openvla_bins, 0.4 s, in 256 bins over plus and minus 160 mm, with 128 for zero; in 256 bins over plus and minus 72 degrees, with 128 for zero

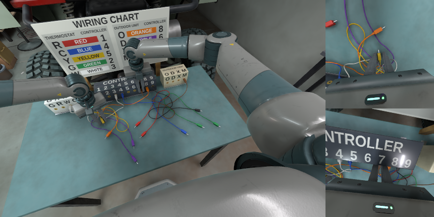R -126 -110 794, -1 54 84, 95 -26 18, 11. L -316 66 711, 0 58 81, -78 51 -36, 22. Base. Camera 634, 0 -58 -82

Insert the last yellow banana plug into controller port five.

128 128 128 128 128 128 0 128 128 128 128 127 128 0 128 128 128
